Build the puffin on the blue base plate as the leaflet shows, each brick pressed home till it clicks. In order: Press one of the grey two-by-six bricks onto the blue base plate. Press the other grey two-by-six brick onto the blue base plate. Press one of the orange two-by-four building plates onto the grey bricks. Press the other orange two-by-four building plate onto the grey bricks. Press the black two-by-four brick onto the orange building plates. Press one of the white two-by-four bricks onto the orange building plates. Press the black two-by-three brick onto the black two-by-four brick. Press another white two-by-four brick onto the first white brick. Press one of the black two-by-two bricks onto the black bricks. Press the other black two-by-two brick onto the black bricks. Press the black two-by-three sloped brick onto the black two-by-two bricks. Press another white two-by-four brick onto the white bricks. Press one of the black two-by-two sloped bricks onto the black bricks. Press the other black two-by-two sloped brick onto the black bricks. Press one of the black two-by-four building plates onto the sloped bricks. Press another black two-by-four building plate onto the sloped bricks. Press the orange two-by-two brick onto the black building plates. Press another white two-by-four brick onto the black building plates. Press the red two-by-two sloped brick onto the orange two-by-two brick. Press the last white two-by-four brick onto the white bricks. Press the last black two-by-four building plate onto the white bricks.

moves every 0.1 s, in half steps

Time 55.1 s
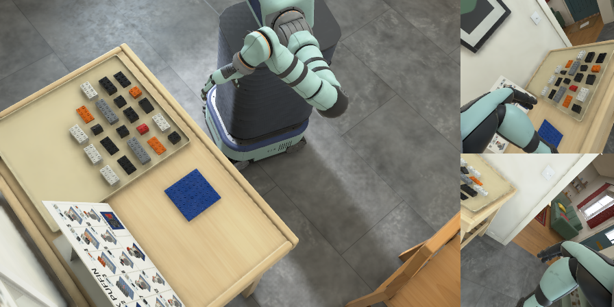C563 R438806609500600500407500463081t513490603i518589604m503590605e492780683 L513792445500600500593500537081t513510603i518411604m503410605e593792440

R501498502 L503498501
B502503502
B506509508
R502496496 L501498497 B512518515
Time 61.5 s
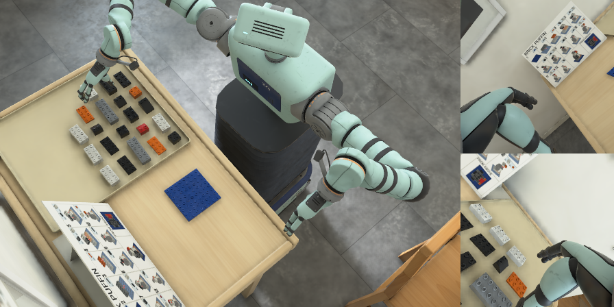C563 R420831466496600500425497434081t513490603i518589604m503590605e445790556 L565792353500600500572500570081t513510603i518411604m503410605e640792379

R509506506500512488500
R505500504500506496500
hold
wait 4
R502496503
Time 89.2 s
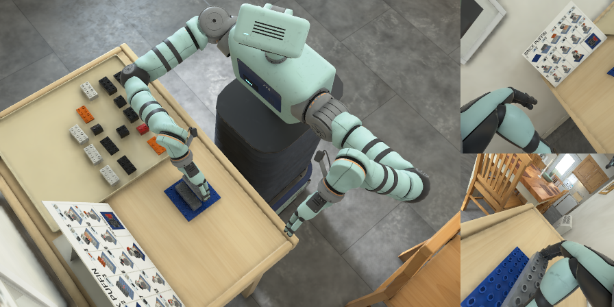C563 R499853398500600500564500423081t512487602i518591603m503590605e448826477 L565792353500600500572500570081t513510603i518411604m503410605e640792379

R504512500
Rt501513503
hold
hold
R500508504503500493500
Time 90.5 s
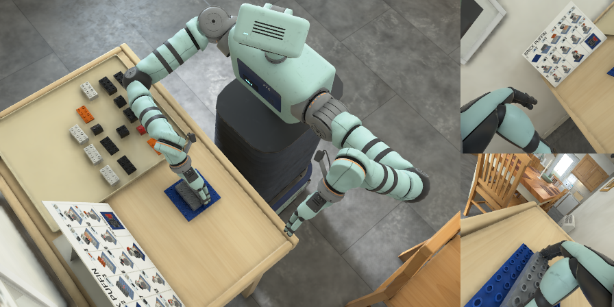C563 R499859398505600504564500423081t513486602i518591603m503590605e449831477 L565792353500600500572500570081t513510603i518411604m503410605e640792379

R497498502
R499500503
R499502503498498501500t499513502i499488503m501491501
R499502503
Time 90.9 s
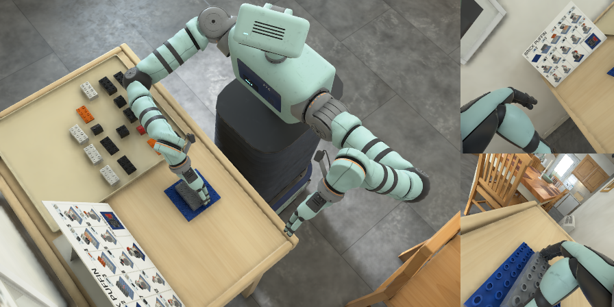C563 R499860398505600504565500424081t513487602i518592603m504590605e449831477 L565792353500600500572500570081t513510603i518411604m503410605e640792379

hold
hold
R501504502t498515503i499485504m500489502
R501508502t499527503i499477504m500484502
R499512503t499529503i499476504
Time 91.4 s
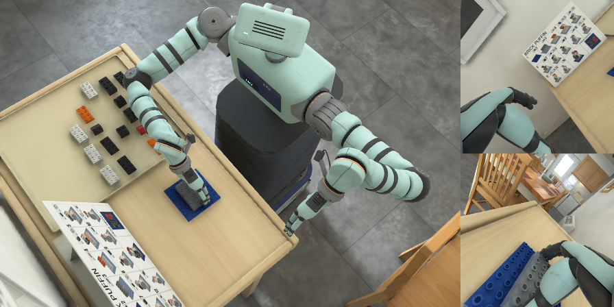C563 R499860398505600503565499424081t513487602i518591603m503590605e449831478 L565792353500600500572500570081t513510603i518411604m503410605e640792379

R499518503t499531503i499476504m501484501
R499520503
R499522503t501534503i500476505m500486501
hold
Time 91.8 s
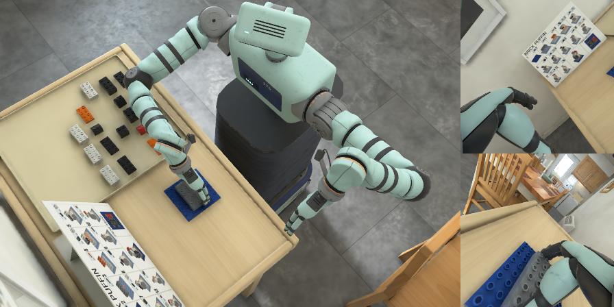C563 R499860398505600503564499424081t513487602i518591603m503590605e450832478 L565792354500600500572500570081t513510603i518411604m503410605e640792379

hold
R498516501
R500510500
R501508502e506512501
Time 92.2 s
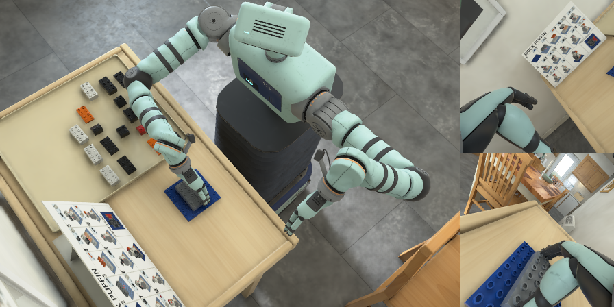C563 R498860398505600503565500424081t514487602i518592603m503591605e449831477 L565792353500600500572500570081t513510603i518411604m503410605e640792379

R501504502
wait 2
Rt499527504i499481505m500488502
R501504502t500508502i500494502m500496501
R501502502t500499500i500501500m500501500
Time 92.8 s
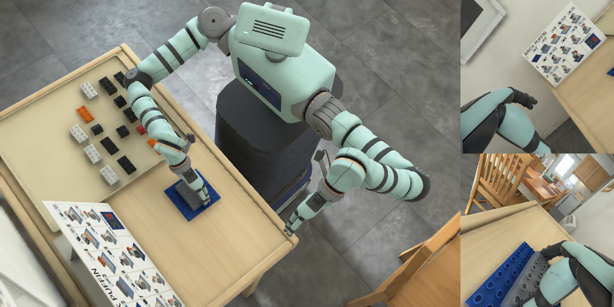C563 R498860398504600504565500424081t514486602i518593603m503591605e450832477 L565792353500600500572500570081t513510603i518411604m503410605e640792379

Rt500499500i500501499m500501499
R501500502t500499500i500501499m500502499
R499496503i500502498m500503498
R499484503t500498499i500505496m500506496
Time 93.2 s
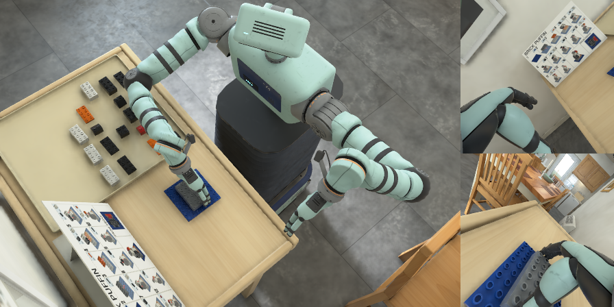C563 R498860398504600504565500424081t514483601i518595601m503594603e450832477 L565792353500600500572500570081t513510603i518411604m503410605e640792379

R502474503t500491494i500510493m500510493
R502468503t501491494m500509494
R499466503t498495496i500504498m500505497
R499470503t497500499i499499501m500501500
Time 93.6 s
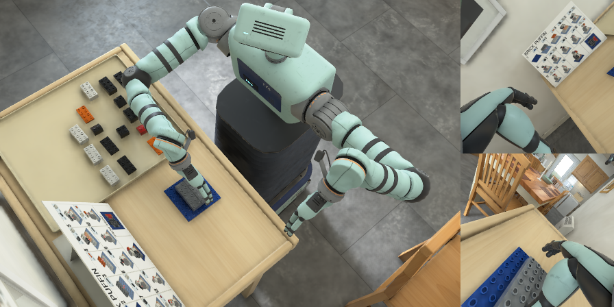C563 R499853398504600503565500424081t513476596i518603595m503603597e449828477 L565792353500600500572500570081t513510603i518411604m503410605e640792379

R499478503t499501500
R499488503t500501500m500499500
hold
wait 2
Rt500501501i499499501m500494502
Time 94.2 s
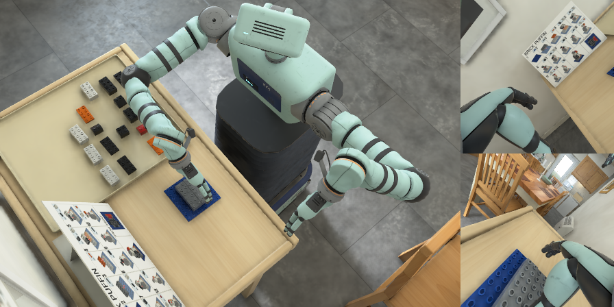C563 R499851398505600504565500424081t513477596i517601597m503602597e449826476 L565792353500600500572500570081t513510603i518411604m503410605e640792379

Rt500505504i498495504m500469502
Rt500509506i496490506m501444485
Rt501511506i496489506m502445468
Rt502508504m501467466
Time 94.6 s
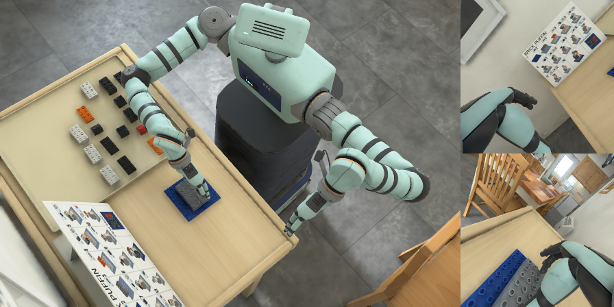C563 R499851398505600504565500424074t513484601i514593602m504548585e449826476 L565792353500600500572500570081t513510603i518411604m503410605e640792379

Rt500505502
hold
Rm500499496
R503498501
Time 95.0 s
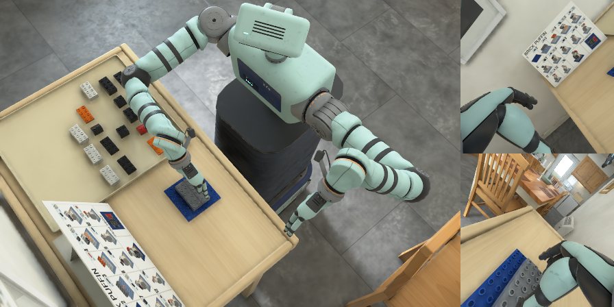C563 R499851398505600504565500424061t513489603i513588604m505537564e449826476 L565792353500600500572500570081t513510603i518411604m503410605e640792379

R509498492498502497500
R517496482496502493500
R527496471492500491500
R532496461490502487500
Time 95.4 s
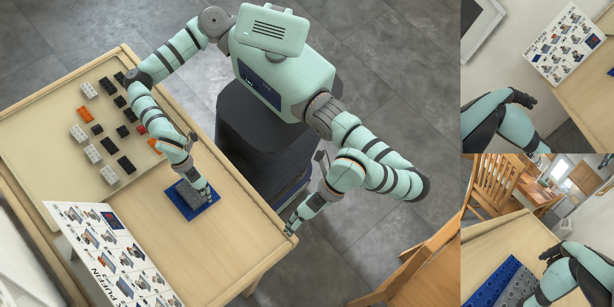C563 R502851394509600501564495423061t513489603i513588604m505536562e451828473 L565792353500600500572500570081t513510603i518411604m503410605e640792379

R534498460489502486500
R529502468490502487500
R517510482493502493500
R507516496
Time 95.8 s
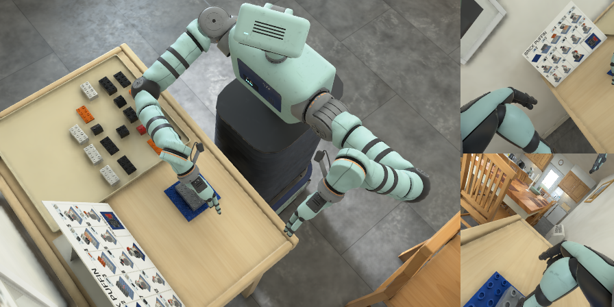C563 R509853386518598495562485423061t513489603i513588604m505536562e456832469 L565792353500600500572500570081t513510603i518411604m503410605e640792379

R501518502
R502518503499500498500
R500524504
R498530504
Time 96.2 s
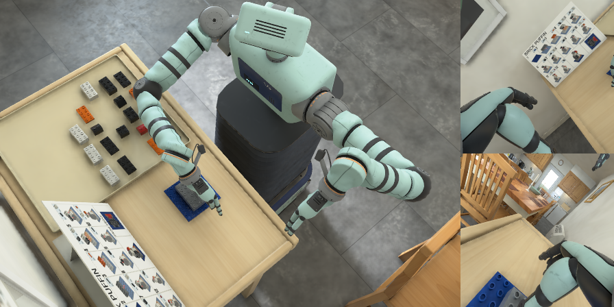C563 R510854386517598495562485423062t510488602i513588604m505536562e457833469 L565792354500600500572500570081t513510603i518411604m503410605e640792379

R495534503t503503501
R492534503t504503502
R492532503t505505502
R493526504t505505502
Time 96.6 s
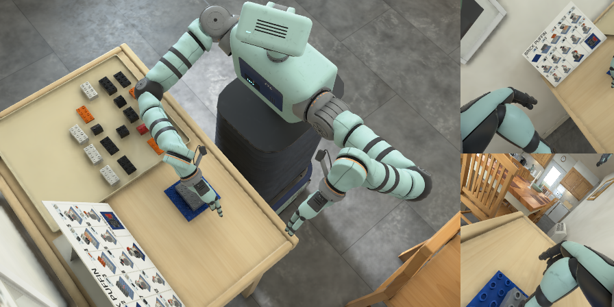C563 R510856385515599497562488423064t510486602i513588604m505536562e458833468 L566792353500600500572500570081t513510603i518411604m503410605e640792379

R491504505t506506503
R493480507t506506503
R499472506
R501470506t500501500
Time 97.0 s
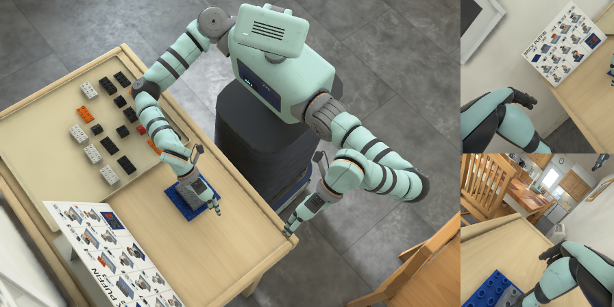C563 R508853386517598495562485423058t516492604i513588604m505536562e456832469 L564792353500600500572500570081t513510603i518411604m503410605e640792379

R497482514t497498499
R488494522t497497499
R478500530
R475504532
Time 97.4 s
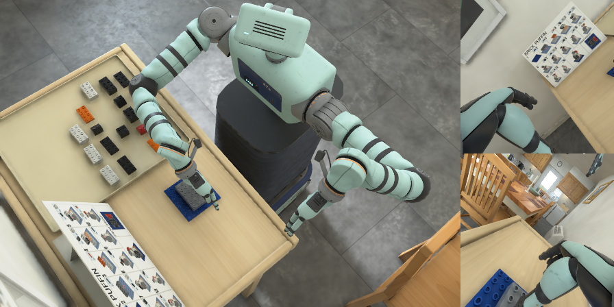C563 R506851390518598494562484423060t513490603i513588604m505536562e453832473 L565792353500600500572500570081t513510603i518411604m503410605e640792379

R485510521
R495516508
R499520503
R501518502
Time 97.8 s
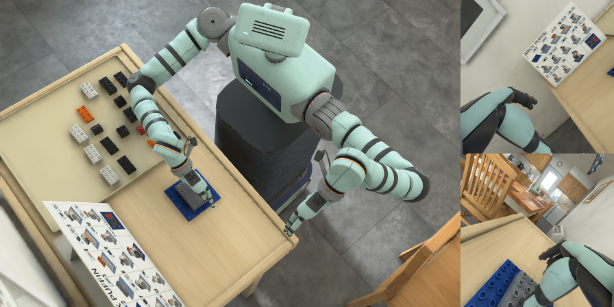C563 R504855392519598494562483423061t513489603i513588604m505536562e452835476 L565792353500600500572500570081t513510603i518411604m503410605e640792379

R500520504
R498528504
R497530502t501502501e510532508
R496534505
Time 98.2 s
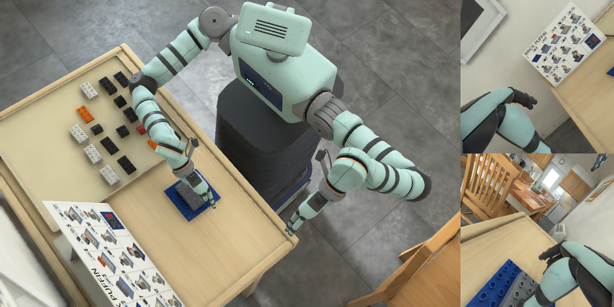C563 R504855392516599496562487423063t512487602i513588604m505536562e453835475 L566792353500600500572500570081t513510603i518411604m503410605e640792379

hold
R494528506t501504502
R494506506t501505502
R494482506t501505502
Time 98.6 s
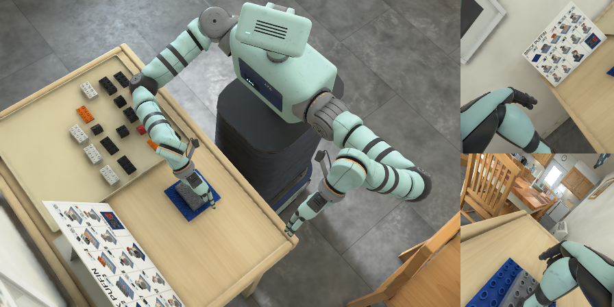C563 R504856392515599498562489423061t513489603i513588604m505536562e453834474 L565792353500600500572500570081t513510603i518411604m503410605e640792379

R499470506
R504470502t500501500
R513482494t499498500
R520494483
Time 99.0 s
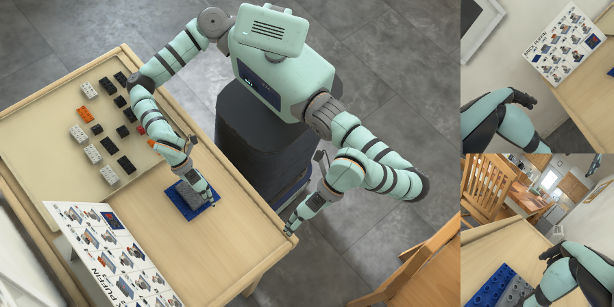C563 R505851391518598494562484423059t513491604i513588604m505536562e453833474 L565792353500600500572500570081t513510603i518411604m503410605e640792379

R522500475
R522504475
R512512485
R505516497
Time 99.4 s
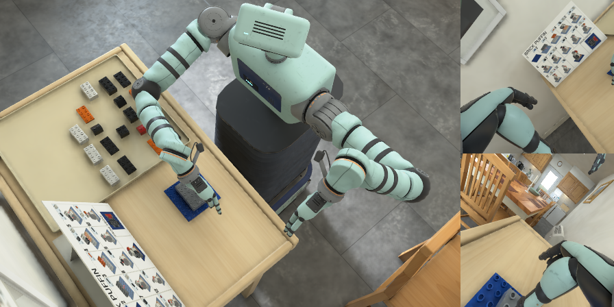C563 R509853386518598494562484423060t512490603i513588604m505536562e457833470 L565792353500600500572500570081t513510603i518411604m503410605e640792379

R502518503
R500518504
R499518503
R499520503t501500500
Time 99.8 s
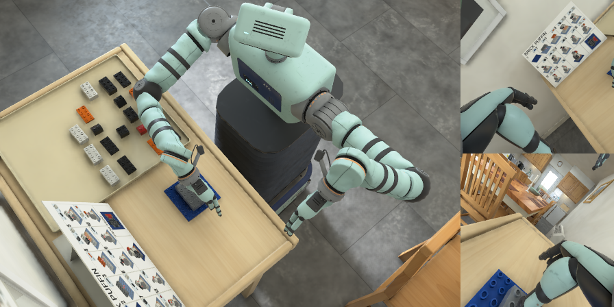C563 R509856386518598494562484423061t512489603i513588604m505536562e457835470 L565792353500600500572500570081t513510603i518411604m503410605e640792379

R499524503
R497526502
Rt503502501
R493520504
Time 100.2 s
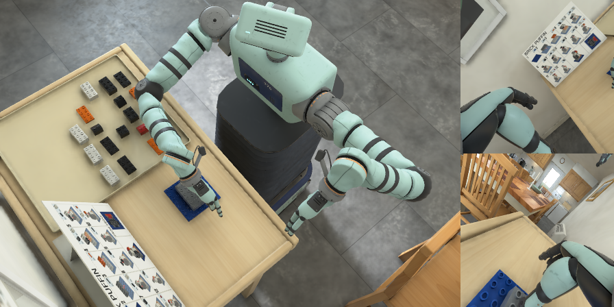C563 R510857386516599496562487423062t511488602i513588604m505536562e458834469 L565792353500600500572500570081t513510603i518411604m503410605e640792379

R493498504t503503501
R496472505t503503501
R500454504
R502452503t500499500
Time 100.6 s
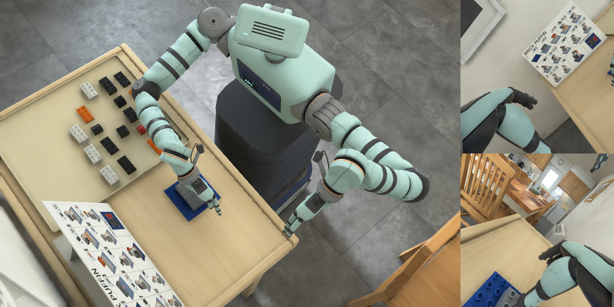C563 R509852386518598495562485423059t514491603i513588604m505536562e457832469 L564792353500600500572500570081t513510603i518411604m503410605e640792379

R502468503t499499500
hold
Rt499499500
hold
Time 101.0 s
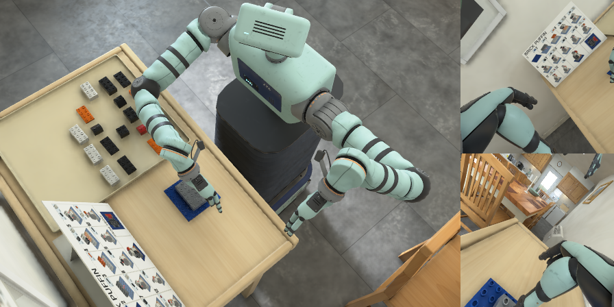C563 R509848386518598494562484423060t513490603i513588604m505536562e456830469 L565792353500600500572500570081t513510603i518411604m503410605e640792379

hold
hold
R490498518t500505501i500495501
R477498531503500501500t500504501
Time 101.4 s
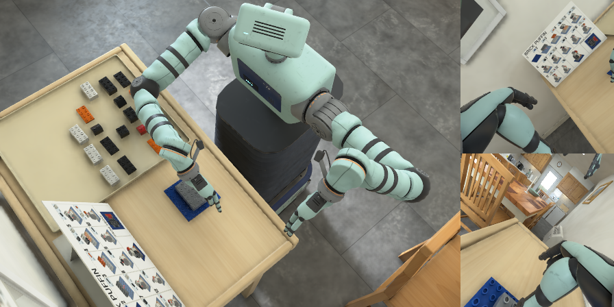C563 R508848387518598494562484423058t513491604i513587605m505536562e455830470 L565792353500600500572500570081t513510603i518411604m503410605e640792379

R460498549504498500500t500506501i500495501
R444498565507498500500t500505501i500499500
R436498575509498499500t500515502i500490501m501500498
R434498579511496498500t500502499i500502498m501500500
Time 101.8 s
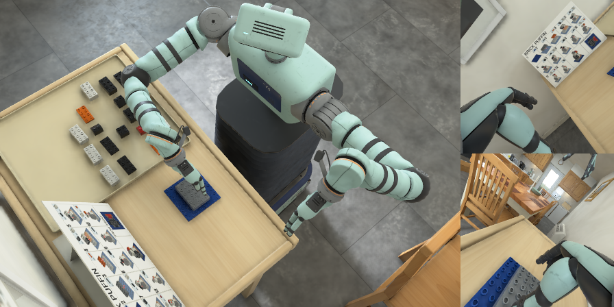C563 R497848400518598498562487423044t513499605i513576607m505536562e446830482 L565792353500600500572500570081t513510603i518411604m503410605e640792379

R433498582513496499500t500507501i500499500e464496567
R433498582514496500500t501518500i501486500m500500498e469494568
R433498582512496500500t500496499i500505498m500500501
R432498580512496500500t500501500i500500499m499500500
